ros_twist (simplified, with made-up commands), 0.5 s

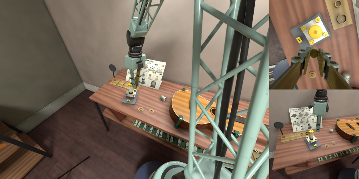R 638 149 191, -1 -1 -100, 58 -81 1, 23. Base. Head -5 42. Camera 63 203 653, 74 -6 -67, -8 -100 0

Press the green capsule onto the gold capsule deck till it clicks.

twist: {linear: {x: 0.079, y: 0.068, z: 0.023}, angular: {x: 0.00, y: 0.00, z: 0.00}}
gripper: {position: 0.000}
cmd_vel: {linear: {x: 0.000, y: 0.000}, angular: {z: 0.000}}
head: {pan: 0.00, tilt: 0.00}
